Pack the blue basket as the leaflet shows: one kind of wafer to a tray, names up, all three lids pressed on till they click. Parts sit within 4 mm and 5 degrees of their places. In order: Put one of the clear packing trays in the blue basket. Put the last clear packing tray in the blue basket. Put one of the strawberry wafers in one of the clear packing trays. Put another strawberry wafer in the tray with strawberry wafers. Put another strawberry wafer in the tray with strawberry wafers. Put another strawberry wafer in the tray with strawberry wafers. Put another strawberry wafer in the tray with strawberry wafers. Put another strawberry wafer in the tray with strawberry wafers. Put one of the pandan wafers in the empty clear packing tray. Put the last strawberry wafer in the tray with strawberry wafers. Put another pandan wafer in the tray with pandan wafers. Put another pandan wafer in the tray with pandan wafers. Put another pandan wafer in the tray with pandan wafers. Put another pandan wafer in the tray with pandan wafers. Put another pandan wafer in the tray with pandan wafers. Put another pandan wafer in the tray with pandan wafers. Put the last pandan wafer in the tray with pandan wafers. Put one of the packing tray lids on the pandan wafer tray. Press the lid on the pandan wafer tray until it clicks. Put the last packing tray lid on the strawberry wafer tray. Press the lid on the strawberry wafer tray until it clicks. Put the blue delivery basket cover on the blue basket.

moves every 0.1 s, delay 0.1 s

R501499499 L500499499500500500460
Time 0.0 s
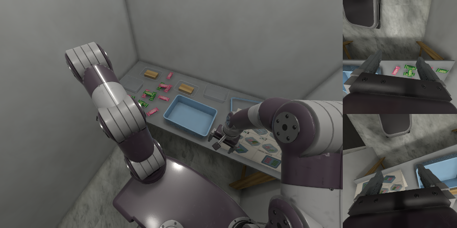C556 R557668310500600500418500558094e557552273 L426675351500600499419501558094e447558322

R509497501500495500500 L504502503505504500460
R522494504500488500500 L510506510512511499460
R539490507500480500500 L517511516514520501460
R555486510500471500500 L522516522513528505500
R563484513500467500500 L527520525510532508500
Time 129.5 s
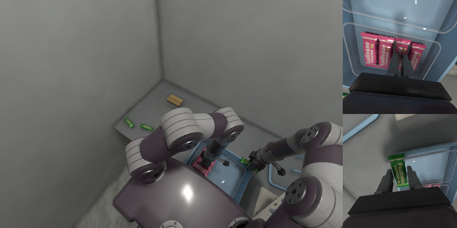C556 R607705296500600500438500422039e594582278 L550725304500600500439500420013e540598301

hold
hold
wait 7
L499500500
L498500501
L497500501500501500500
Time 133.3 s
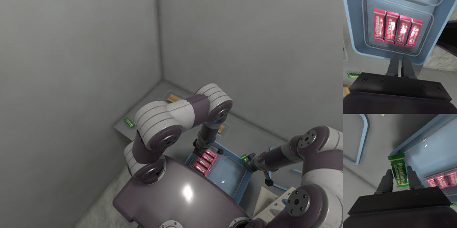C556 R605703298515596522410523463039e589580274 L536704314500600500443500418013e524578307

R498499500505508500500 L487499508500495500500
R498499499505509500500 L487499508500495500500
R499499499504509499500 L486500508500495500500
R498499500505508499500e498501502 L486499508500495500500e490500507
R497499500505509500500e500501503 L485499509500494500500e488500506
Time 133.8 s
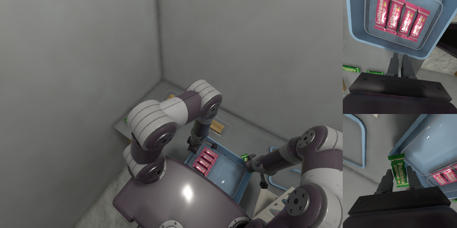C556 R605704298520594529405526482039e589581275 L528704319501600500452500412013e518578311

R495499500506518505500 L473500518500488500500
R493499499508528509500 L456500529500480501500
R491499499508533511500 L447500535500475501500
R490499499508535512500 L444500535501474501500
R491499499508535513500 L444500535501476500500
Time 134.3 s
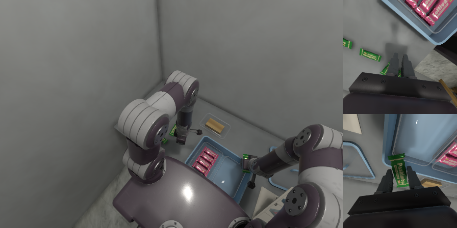C556 R601703297520593530408507540039e587581276 L504704336500600499490499400013e501578323

R491500498508535513500 L445500535501478501500
R491500497508535512500 L445500535501483501500
R492499498508535512500 L445500534500490501500
R492499499508535513500 L445499536500503501500
R491499499508535513500 L445498536501516501500
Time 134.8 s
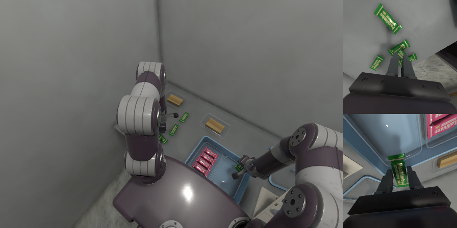C556 R596703297519593531455480587039e585581276 L475704355501600499504499400013e478579335

R491499498508535513500 L446499535501523501500
R492500497507535513500 L448499534501526502500
R492500498507535513500 L456499529501522502500
R492500498507535513500 L468499521500515501500
R492499498507535513500 L482498511500508501500
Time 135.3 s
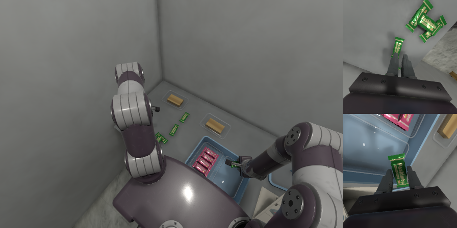C556 R592703296518593532517465592039e582581277 L454704369501600499469500405013e462584340

R493500498507534513500 L494498503
R495506498505526507500 L500499500501501501500
R498513498501517500500
R499510498500509498500
R499503498500503499500
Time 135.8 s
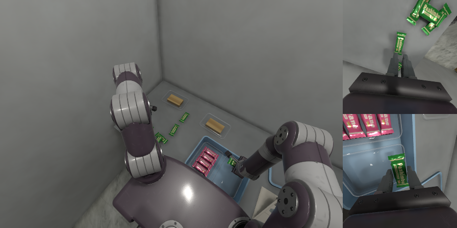C556 R590707296522593530557463574039e578585281 L452704371500600500466500406013e461585340

Re487502475 Le503505491
hold
hold
Re488502475
R500500500
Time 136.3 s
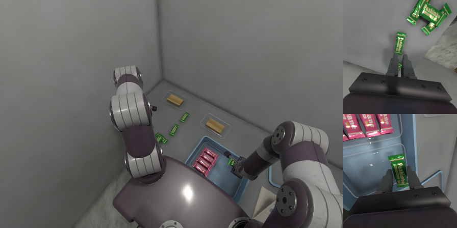C556 R590707296523593530557463573039e578585281 L452704371500600500466500406013e462586338

Re487502474
hold
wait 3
R500500499 L501498499
Re487502474 L501498498
hold
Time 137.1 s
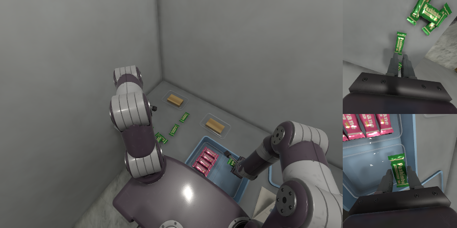C556 R590708296523593530557463573039e578585281 L453704371500600500466500406013e462586337

hold
R500509498
R500519498500501500500
R501528498
R501533498
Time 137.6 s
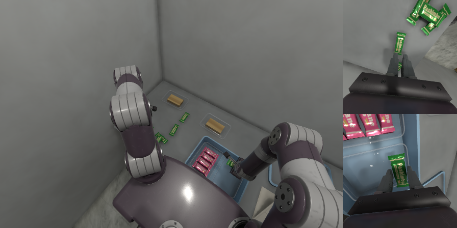C556 R590715296523593529557463573039e579593283 L453704371500600500466500406013e462586338

R501532498
R501526498
R501518499
R500511499
hold
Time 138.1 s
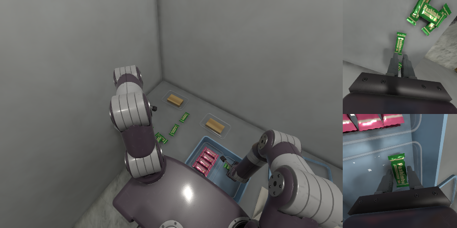C556 R591729296523593529557463573039e580606285 L452704370500600500466500406013e462586337

R500500499500500500503
hold
hold
R501499499
R501499500500500500497
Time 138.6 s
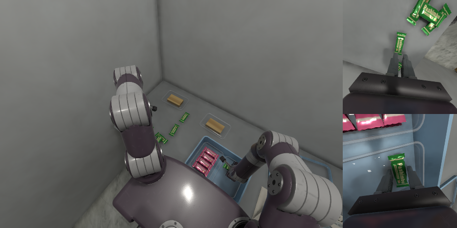C556 R591729296523593529557463573042e580606285 L453704370500600500466500406013e462586337

R501500501
R501500501
R501499500
R501499499
hold
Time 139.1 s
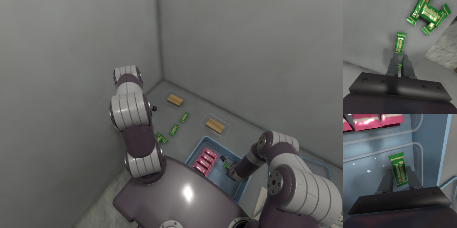C556 R591729296523593529557463573038e580606285 L453704370500600500466500406013e462586337

hold
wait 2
Re497499494
R500497498 L500501499500500500540
R497485495 L500515499500500500540
R493472491 L500529499500500500540
